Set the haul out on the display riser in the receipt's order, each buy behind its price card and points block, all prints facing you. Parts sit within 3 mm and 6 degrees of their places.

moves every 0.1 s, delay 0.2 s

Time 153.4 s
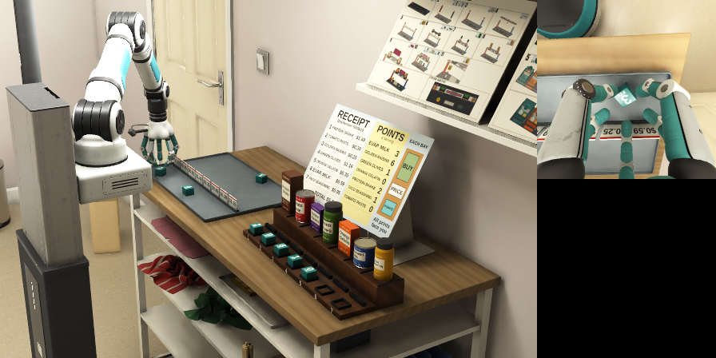C522 R403739905500600500544500590053t500466647i533489646m520528646r480528646l467489647e394609828

R500506498t500506499i496502500m498496500r503496500l505501500
R500510499499501500500i496502500
R500513499t500505500i496502500m497496500r503496500l505502500
R500513498t500504500i496501500m497497500r503496500l505502500
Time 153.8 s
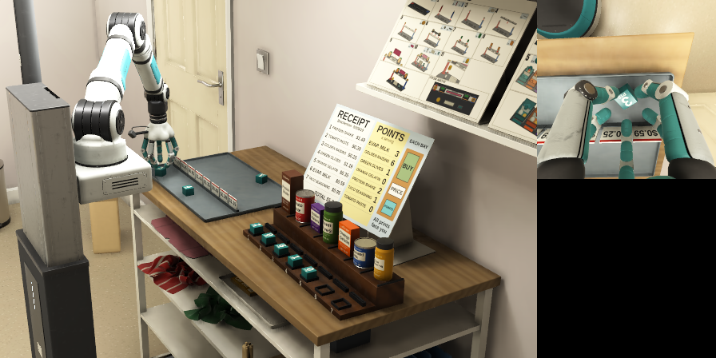C522 R403742905500600500545500589045t500471646i530490646m519526646r482525647l470490647e394611829

R500511498t500504500i496501500m497497500r503496500l505502500
R500506499501500500500t500504500i495501500m497496500r503496500l505502500
Rt500504500i495501500r503496500l505502500
Rt500504500i495501500m497496500r503496500l505502500
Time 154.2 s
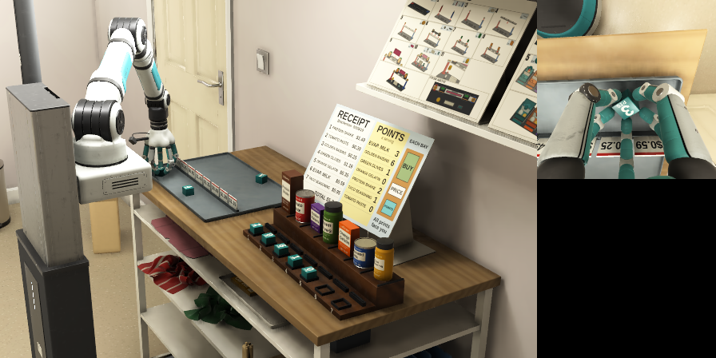C522 R403747905500600500545500589036t500475646i525492647m516522646r485521647l476492647e394614831

Rt500499500i495502500m497496500r500499500l505502500
Ri500500499m500499500l505501500
Rt500503499i497501498m499497499r502496498l503501498
Rt500507497i492503496m496494496r506492496l508502495
